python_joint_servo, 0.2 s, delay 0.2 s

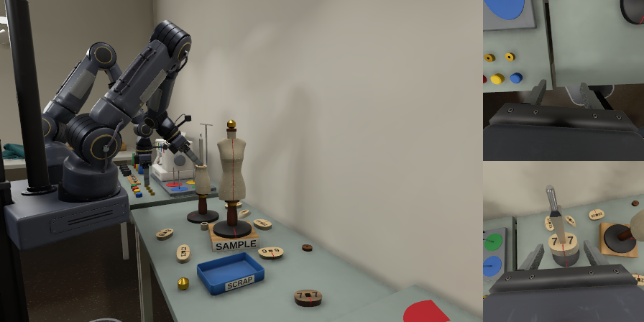R joints -2 36 31 124 -96 63 125, 462 -133 239, 58 -28 -77, -44 -90 0, 80. L joints -37 44 -29 118 1 27 -15, 390 120 132, 0 0 -100, -47 -88 0, 67. Torso joints 528. Base. Camera -250 -1009 429, 73 66 -17, 67 -75 0
right.servo_j([-0.037, 0.620, 0.534, 2.166, -1.668, 1.102, 2.178])
right.gripper.move(0.080)
left.servo_j([-0.639, 0.774, -0.509, 2.054, 0.020, 0.466, -0.269])
left.gripper.move(0.067)
torso.move(0.528)
base.move(0.000, 0.000, 0.000)

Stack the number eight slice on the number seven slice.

right.servo_j([0.116, 0.473, 0.527, 2.367, -1.668, 0.935, 2.167])
right.gripper.move(0.075)
left.servo_j([-0.714, 0.806, -0.361, 2.100, -0.064, 0.358, -0.453])
